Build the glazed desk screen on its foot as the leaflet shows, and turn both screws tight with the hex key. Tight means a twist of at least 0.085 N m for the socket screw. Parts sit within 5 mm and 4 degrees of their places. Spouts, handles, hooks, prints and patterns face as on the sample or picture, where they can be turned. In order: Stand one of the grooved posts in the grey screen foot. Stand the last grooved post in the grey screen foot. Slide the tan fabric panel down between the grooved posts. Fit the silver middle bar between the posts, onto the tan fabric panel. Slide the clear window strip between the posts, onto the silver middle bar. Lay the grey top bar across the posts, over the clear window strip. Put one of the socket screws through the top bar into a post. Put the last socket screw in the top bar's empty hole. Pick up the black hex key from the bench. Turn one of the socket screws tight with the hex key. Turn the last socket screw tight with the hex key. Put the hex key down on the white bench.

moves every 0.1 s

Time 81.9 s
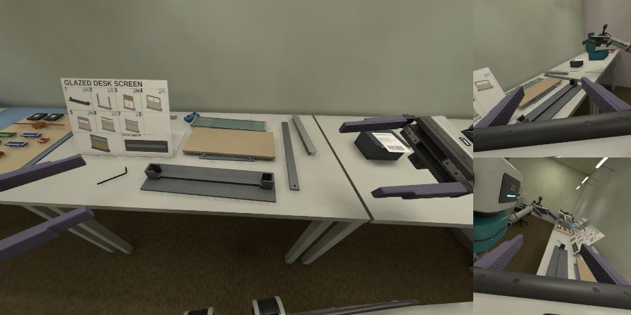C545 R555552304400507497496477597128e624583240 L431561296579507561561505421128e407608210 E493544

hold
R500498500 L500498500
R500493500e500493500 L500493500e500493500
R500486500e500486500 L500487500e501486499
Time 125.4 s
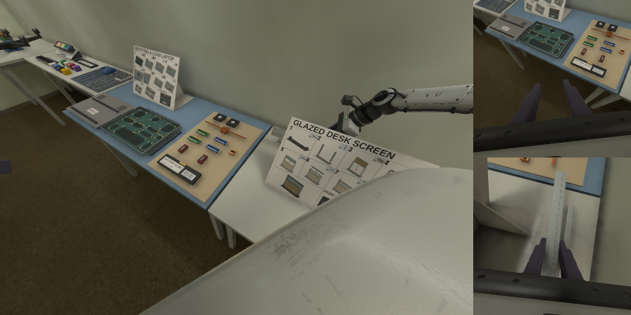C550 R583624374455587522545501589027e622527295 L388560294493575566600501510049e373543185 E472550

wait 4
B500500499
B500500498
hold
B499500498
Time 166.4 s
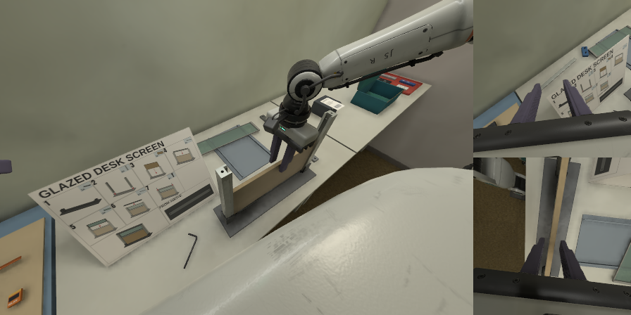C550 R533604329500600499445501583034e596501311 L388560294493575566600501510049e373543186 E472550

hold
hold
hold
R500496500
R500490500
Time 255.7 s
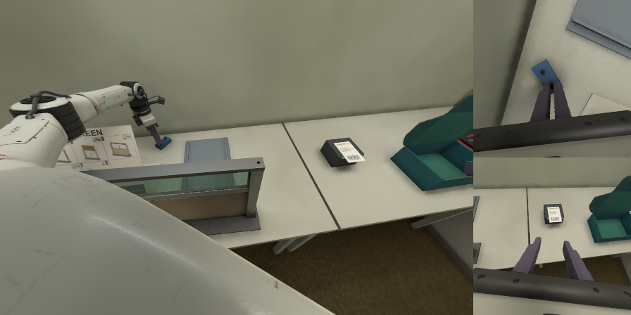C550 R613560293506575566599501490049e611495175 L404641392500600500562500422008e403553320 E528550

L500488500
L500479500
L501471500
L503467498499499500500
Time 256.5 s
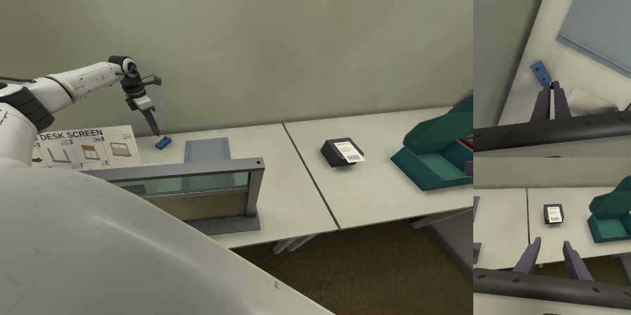C550 R613560294506575566599501490049e611495176 L412619387501600499567499426008e394544315 E528550

L540478474497490498500
L542479473497489498500
L542478473497489498500
L542478473497489498500
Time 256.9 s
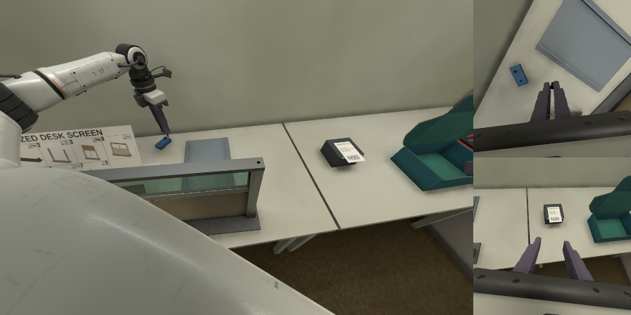C550 R613560293506575566599501490049e611495176 L430609376504600497578495438008e391542312 E528550

L542478473497489498500
L542478472497489498500
L542477472497489498500e505493506
L541477473497488499500e508495507
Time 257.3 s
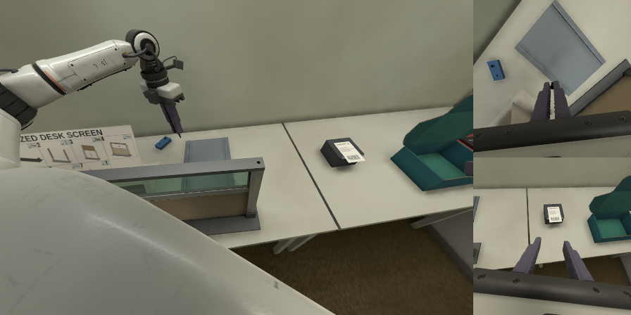C550 R613560293506575566599501490049e611495175 L446600365506600494586492450008e392540313 E528550

L541477473497488499500e511497510
L540478472496488499500e513497511
L540477472497488499500e516495513
L540476472497487499500
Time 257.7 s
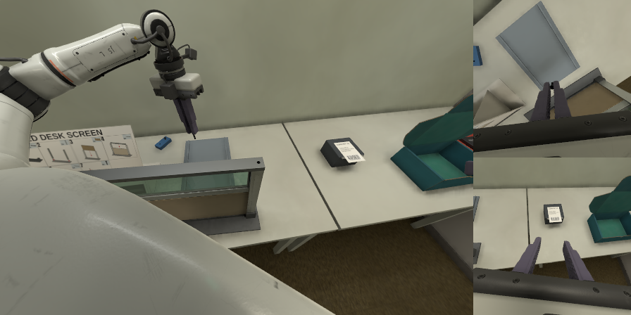C550 R613560293506575566599501490049e611495175 L466588351509599492595489470008e398538318 E528550

L539476472497487499500
L539476472497487500500
L538476471497486500500
L538476470497485500500
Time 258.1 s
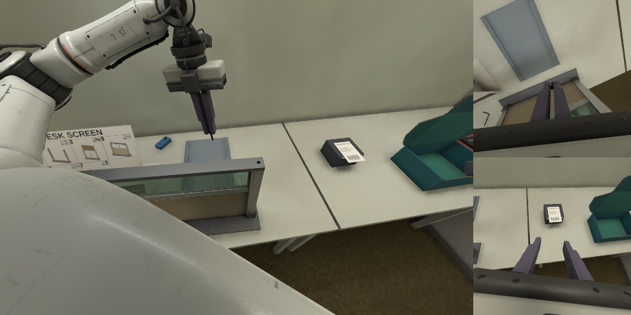C550 R613560293506575566599501490049e611495175 L483577338511599490599488490008e408535324 E528550

L536476469498485501500
L534475468498485502500
L532474467499484502500e531473508
L530474466500484504500e532466505
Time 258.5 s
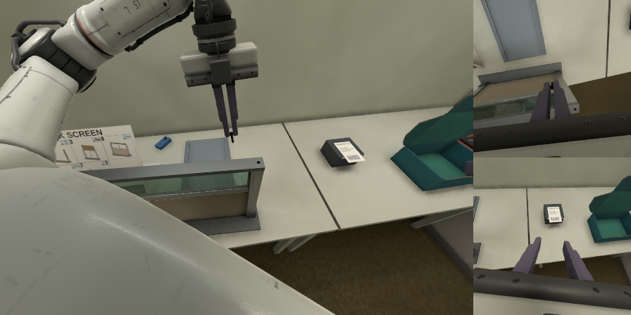C550 R613560293506575566599501490049e611495175 L497567326511599490599490510008e422527329 E528550

L528474465502485505500e534459500
L525475465503487506500e535458496
L521477468504490506500e536463493
L515484476504493504500e527470491
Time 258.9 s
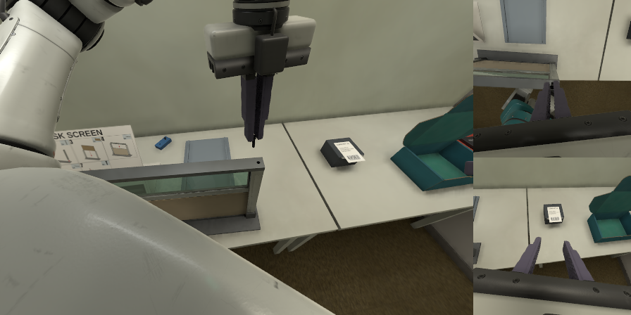C550 R613560294506575566599501490049e611495176 L510555309503600497595498532008e438509328 E528550

L509491485503493503500e515475490
L504495493501478501500e504482492
L501499498500465500500e496483491
L500503500499475500500e493486492
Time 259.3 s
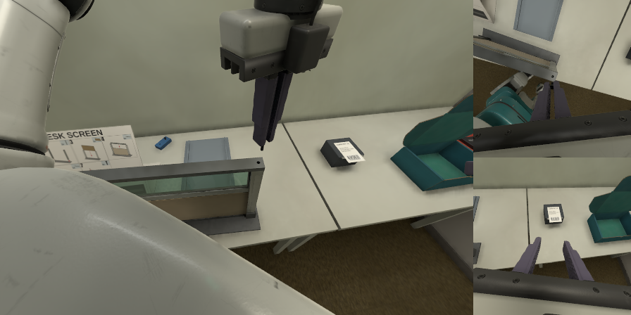C550 R613560293506575566599501490049e611495175 L512553304500600500580500560008e441500324 E528550

L500505500500491500500
L500509500
L500514501
L500516501
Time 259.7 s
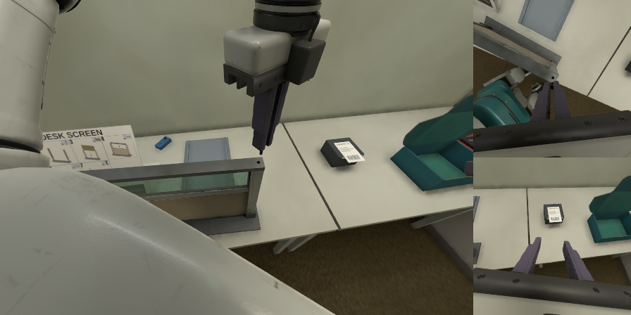C550 R613560293506575566599501490049e611495175 L512557304500600500575500567008e440499324 E528550

L500514500
L500510500
L500507500
hold
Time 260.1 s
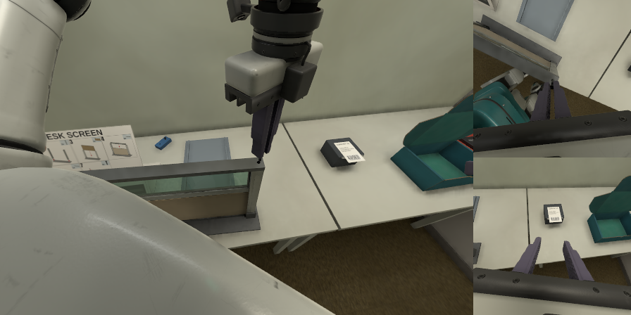C550 R613560293506575566599501490049e611495175 L512561304500600500575500566008e440501325 E528550

hold
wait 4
L500501500
L500503501499500500500
L500505502
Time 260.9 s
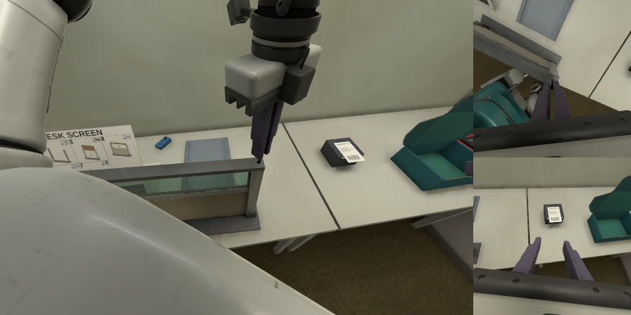C550 R613560293506575566599501490049e611495175 L512562305500600500575500566008e440502325 E528550

L499505502
L499506501500500501500
L500506501
L501507501
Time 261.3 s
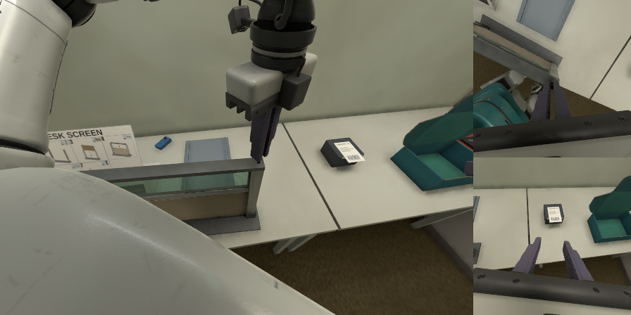C550 R613560293506575566599501490049e611495175 L512565305499600499575501566008e440503326 E528550

L501507500
L500507500
L500507500
L500506500
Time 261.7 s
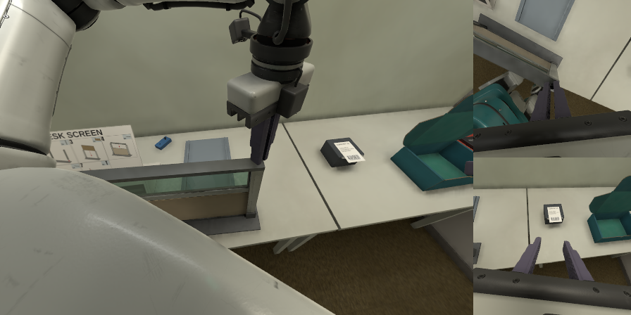C550 R613560293506575566599501490049e611495175 L512568305499600499575501566008e440504326 E528550

L500505500500503500500
L500503500500522500500e500504502
L500503500499543500500
L500503500499552500500
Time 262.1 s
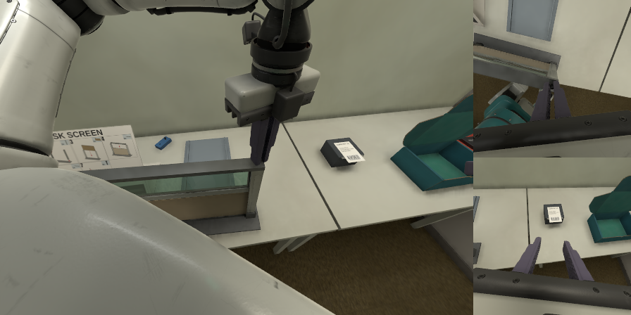C550 R613560294506575566599501490049e611495176 L512568305499600499592501539008e441506327 E528550

L500503500500554500500
L500503500500554500500
L500503500500554500500e502511504
L500503500500554500500
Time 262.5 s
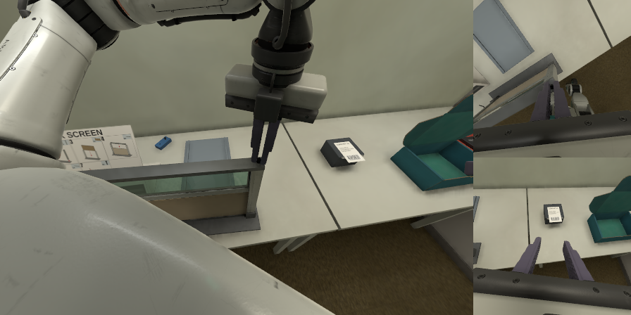C550 R613560293506575566599501490049e611495176 L513568306499600501591501460008e443511329 E528550

L499503499500554500500
L499503500499554500500
L499503500499554501500
L499504500500554501500e502510503
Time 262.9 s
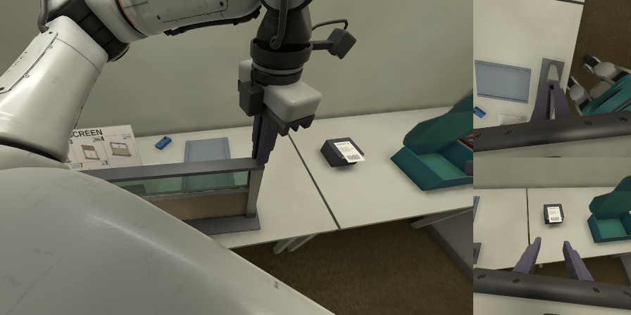C550 R613560294506575566599501490049e611495175 L513568306500600501533501406008e444516331 E528550

L499504499500554500500e498503501
L499504499499554500500e497500500
L499504500500554501500e500504501
L499504500500554501500e501507502
